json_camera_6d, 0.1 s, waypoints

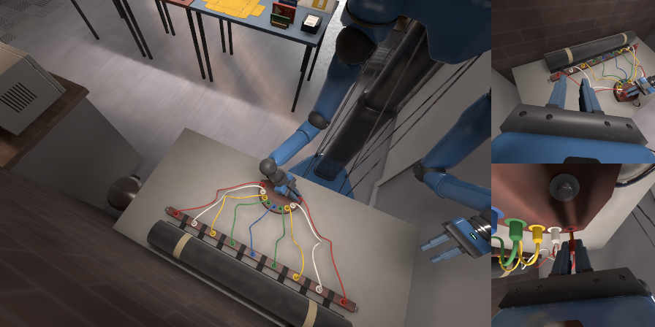R 238 156 1035, 64 63 44, 52 -78 36, 13. L 534 259 646, -71 60 35, -48 -79 38, 27. Base. Camera 1080, -1 -43 -90
{"right": {"position": [0.238, 0.156, 1.035], "rotation": [-0.567, 0.006, 0.824, 0.517, -0.776, 0.362], "gripper": 0.013}, "left": {"position": [0.534, 0.259, 0.646], "rotation": [-0.509, -0.099, -0.855, -0.482, -0.790, 0.378], "gripper": 0.027}, "base": [0.000, 0.000, 0.000]}

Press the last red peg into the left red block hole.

{"right": {"position": [0.238, 0.158, 1.041], "rotation": [-0.567, 0.006, 0.824, 0.517, -0.776, 0.361], "gripper": 0.000}, "left": {"position": [0.534, 0.259, 0.646], "rotation": [-0.514, -0.108, -0.851, -0.470, -0.795, 0.384], "gripper": 0.027}, "base": [0.000, 0.000, 0.000]}
